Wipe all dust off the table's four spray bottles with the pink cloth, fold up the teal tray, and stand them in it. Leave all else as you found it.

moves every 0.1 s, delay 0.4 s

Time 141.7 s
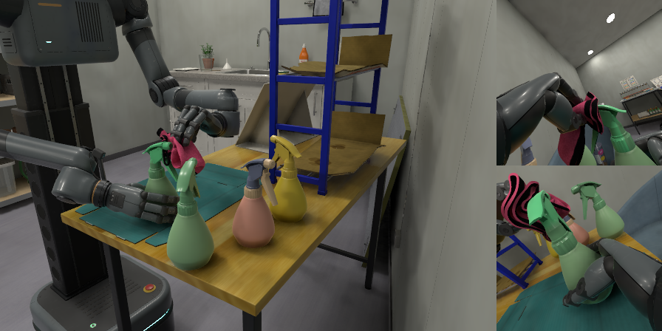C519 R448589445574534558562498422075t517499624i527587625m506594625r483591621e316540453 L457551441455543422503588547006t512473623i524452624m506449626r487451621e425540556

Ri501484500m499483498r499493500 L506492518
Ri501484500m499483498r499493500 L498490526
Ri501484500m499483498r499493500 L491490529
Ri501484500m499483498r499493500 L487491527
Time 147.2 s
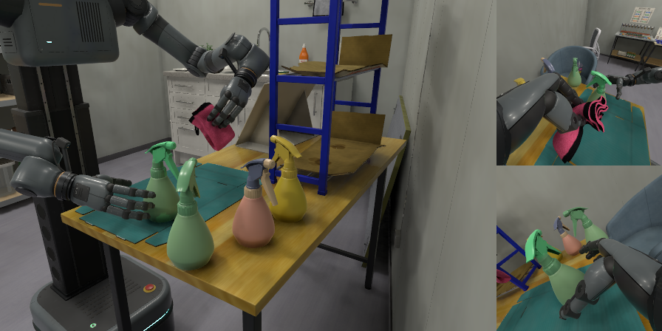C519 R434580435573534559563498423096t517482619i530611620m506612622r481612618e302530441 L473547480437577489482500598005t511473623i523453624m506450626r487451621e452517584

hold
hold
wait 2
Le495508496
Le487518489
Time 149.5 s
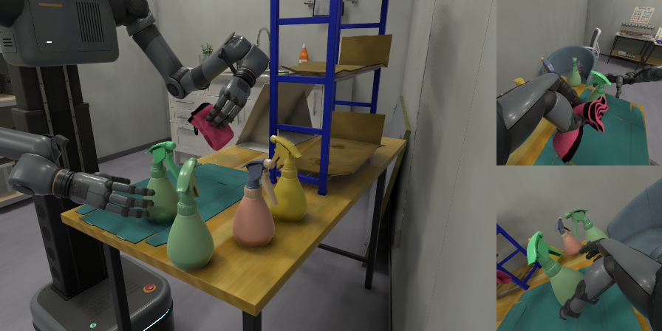C519 R434575433570538561567497426096t517483620i530611621m506610623r482610620e301528439 L473547480437577489482500598005t511473623i523453624m506450626r487451621e437534568

R503446480489482507500t499508500i499489500m500489500r501494500
R502446482488482507500t499498500i500496500m500496500r501494500
R499448486487481507500t500497500i500495500m500496500
R495452491486480506500t500502500i500497500
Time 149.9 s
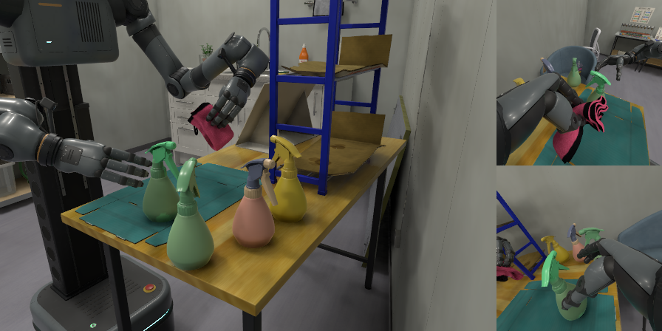C519 R434555425549555568583495444082t517497624i528596625m506595625r483593621e302512421 L473547480437577489482500598005t511473623i523453624m506450626r487451621e437534568

R490456500483476503500t500509500
R485460510480473501500t500506500i500497500m500498499
R484468518478470500500t500497499i500499500m500499500
R488477523477468498500t500500499
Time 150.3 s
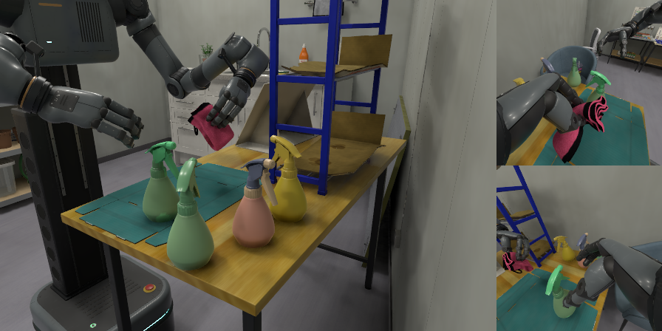C519 R433536419527570566594495466076t517497624i527589625m506589625r484588621e306500412 L473547480437577489482500598005t511473623i523453624m506450626r487451621e437534568

R500492525480468496500t500502499m500501500
R513506524483468495500t500504500
R525520524485468494500t500510501i500495500m500497500
R533529525486468493500t500501500i500501500m500501500
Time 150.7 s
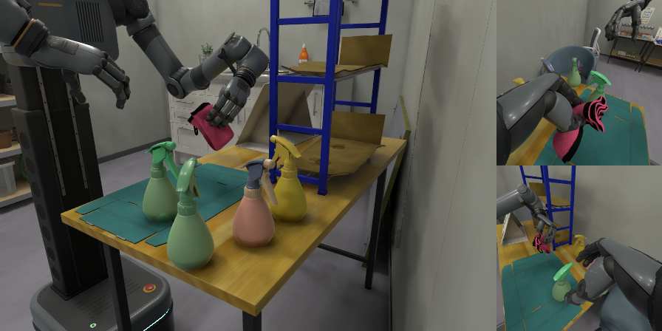C519 R425521423503588547599492508068t517502624i527586625m506587625r484588621e310491407 L473547480437577489482500598005t511473623i523453624m506450626r487451621e437534568

R536532527486469493500m500501500
R536531526486470492500i500503500
R528525521489475493500t500499500
R520518515492482495500
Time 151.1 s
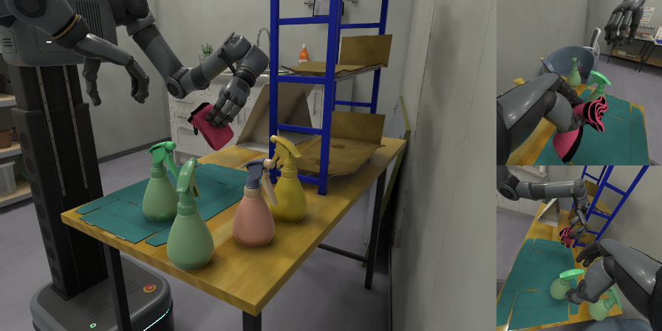C519 R432526433494597522583493555060t517509624i527584625m506586625r484588621e325494405 L473547480437577489482500598005t511473623i523453624m506450626r487451621e437534568

R510510507496490497500
R502503502499497499500
hold
hold
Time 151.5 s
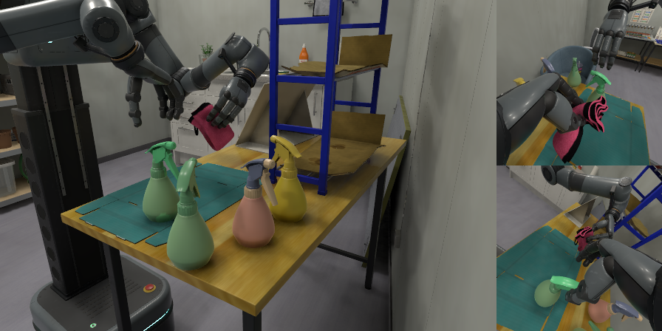C519 R446539443499600501551500586065t517506624i527587625m506588624r484588621e349501408 L473547480437577489482500598005t511473623i523453624m506450626r487451621e437534568

R498510499500496500500t500501500m500499500r500498500
R497521498500492500500t500505500i500496500m500495500r500495500
R497528498r500495500
R497530498500498500500t500504500i500496500m500495500r500495500
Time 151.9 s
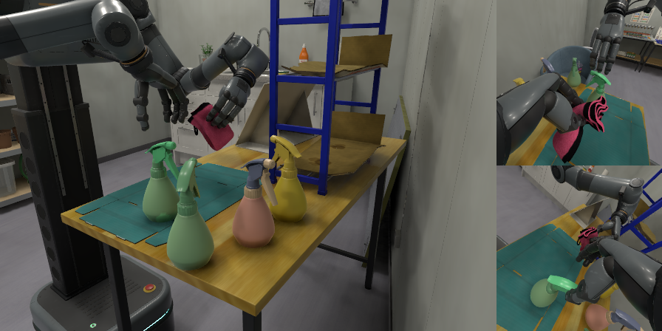C519 R447540443500600500549500587064t517506624i527587625m506588624r484588621e350502409 L473547480437577489482500598005t511473623i523453624m506450626r487451621e437534568

R497527499t500504500i500496500m500495500r500495500
R498521500t500504500i500496500m500495500r500495500
R499517500i500495500m500495500r500495500
R500512500t500504500i500495500m500495500r500495500
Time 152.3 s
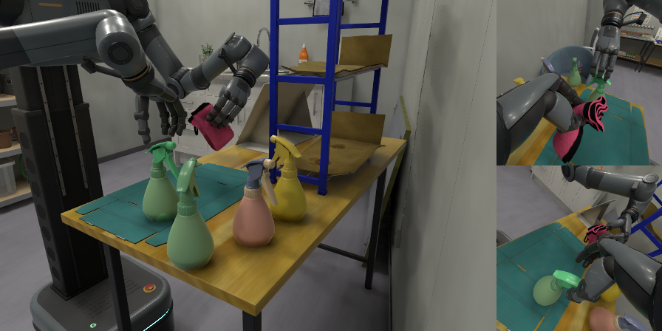C519 R446551442500600500542500591056t517511624i527583625m506583625r484582621e350505411 L473547480437577489482500598005t511473623i523453624m506450626r487451621e437534568

Rt500504500i500495500m500495500r500495500
R500501500t500504500i499495500m500495500r500495500
Rt500504500i499494500m500495500r500495500
Rt500504500i499494500m500495500r500495500
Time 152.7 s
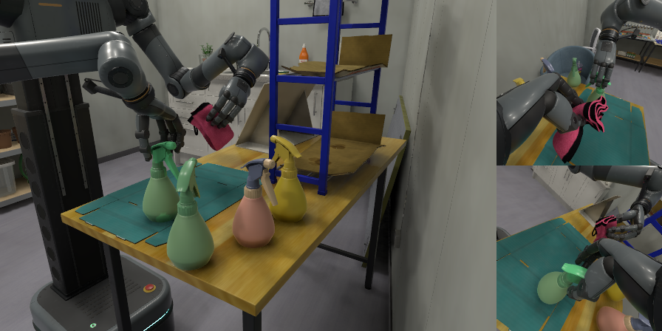C519 R446558442500600500542500591047t517514624i526579625m506577625r485577621e350507412 L473547480437577489482500598005t511473623i523453624m506450626r487451621e437534568

Rt500504500i499494500m500495500r500496500
R500500500t500505500i499494500m500495500r500496500
Rt500505500i499494500m500495500r500496500
Rt500505500i499494500m500495500r500496500
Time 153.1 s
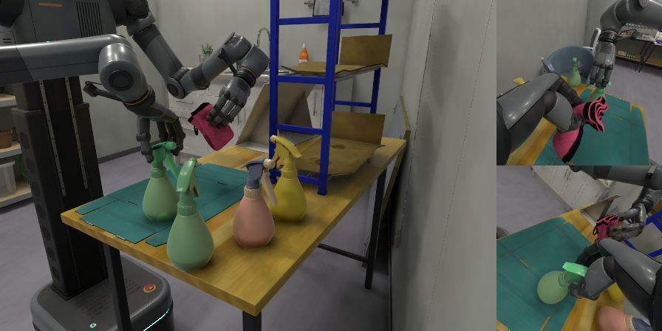C519 R446558442500600500542500591034t517520624i526571625m506570625r485570621e350508412 L473547480437577489482500598005t511473623i523453624m506450626r487451621e437534568

Rt500505500i499493500m500495500r500496500
Rt500505500i500495500m500495500r500496500
Rt500505500i500499499m500495500r500496500
Rt500506500m500495500r500495500
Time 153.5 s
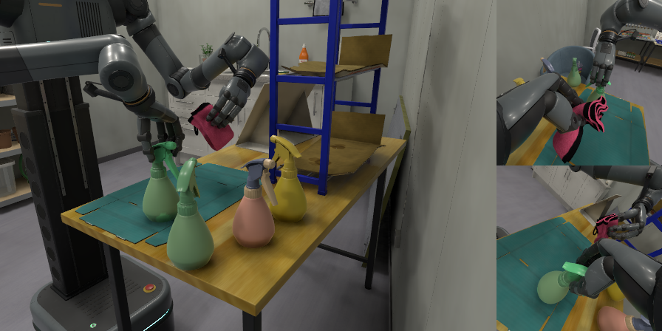C519 R446559442500600500542500591024t517524624i525564625m506565625r486566621e350508412 L473547480437577489482500598005t511473623i523453624m506450626r487451621e437534568

Rt500502500i500499500m500499500r500495500
Rt501514496i499489497m500496498r501493500
Rt503526490i498481494m500492496
Rt504536483i498477490m500489494r500495498
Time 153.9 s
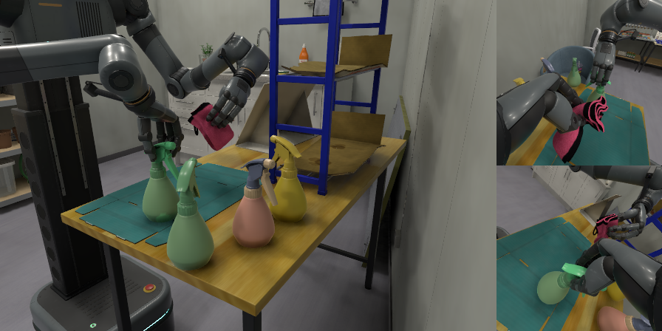C519 R446558442500600500542500591014t517529624i525561625m506559625r486560621e350508412 L473547480437577489482500598005t511473623i523453624m506450626r487451621e437534568

Rt504535484r500494497 L499500500
R499499500t504535484i498477490m500489495 L495503496500499500500
R499497500r500495498e500496497 L488508491500497500500
R498495500500494500500 L480513485500495499500
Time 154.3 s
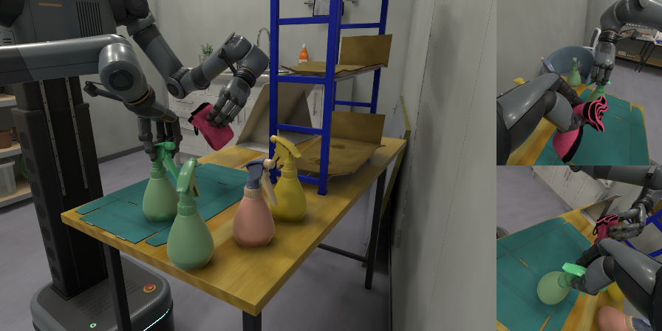C519 R446558442500600500542500591011t517531624i525559625m506558625r487556622e350508412 L473547480437577489482500598005t511473623i523453624m506450626r487451621e437534568

R496495500500484499500 L474517481499493498500
R493497500500473500500 L470521478498492499500
R491498500500463500500 L470524477498492501500
R490498500501458500500 L475526476497491505500
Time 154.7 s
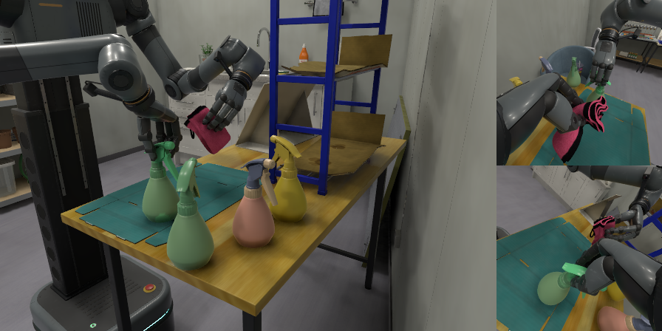C519 R445558442500600500539500592011t517531624i525559625m506558625r487556621e350507411 L468550476438577486478500598005t510473623i523453624m506450626r487451621e433537568

R489498500501456500500 L481529476496491509500
R488499500500456500500 L488533476495491514500e490503493
R488499500500456500500e525487506 L493537476493491520500e504498495
R488499500499456501500e524475501 L500538478492491524500e511496489
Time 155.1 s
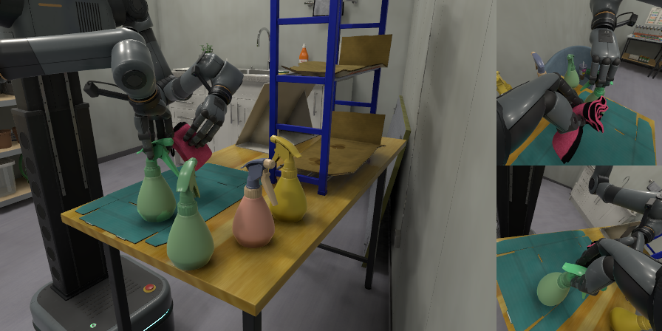C519 R442557442501600500490500600011t517531624i525559625m506558625r487556621e359504413 L456560465438575476466503594005t510473623i523453624m506449626r487451621e422541567

R488498500499456500500e523465497 L505539479491492526500e517494481
R489498499500463500500e519465497 L507534482491493524500e520493477
R491499498500473501500e514471499 L506526486493493518500e517493478
R494502499500483501500e510481501 L498517488496495511500e510495486
